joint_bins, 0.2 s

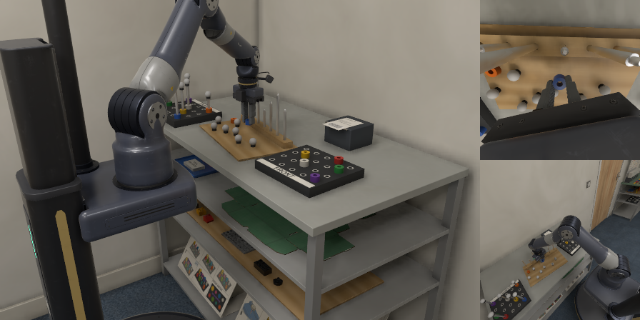R joints -28 53 67 0 60 19, 547 256 64, 0 -1 -100, 16 -99 1, 23. Torso joints 527. Base. Camera -286 -1011 556, 49 78 -39, 84 -54 -2

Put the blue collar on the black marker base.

139 111 151 128 122 121 35 128 128 128 128
